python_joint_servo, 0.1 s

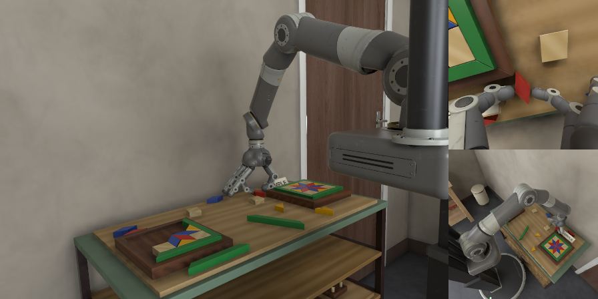R joints -9 61 -11 77 1 50 -105, 710 28 830, 0 0 -100, 7 100 0, 31, tips 0 -28 158, 30 125 156, 0 26 160, -30 125 157. Torso joints 829. Base. Camera -400 635 1182, 91 -39 -14, -40 -92 -5
arm.servo_j([-0.162, 1.067, -0.188, 1.343, 0.010, 0.879, -1.840])
arm.gripper.move(0.031)
arm.move_thumb(0.000, -0.028, 0.158)
arm.move_index(0.030, 0.125, 0.156)
arm.move_middle(0.000, 0.026, 0.160)
arm.move_ring(-0.030, 0.125, 0.157)
torso.move(0.829)
base.move(0.000, 0.000, 0.000)

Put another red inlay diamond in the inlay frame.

arm.gripper.move(0.022)
arm.move_thumb(0.000, -0.023, 0.158)
arm.move_middle(0.000, 0.021, 0.160)
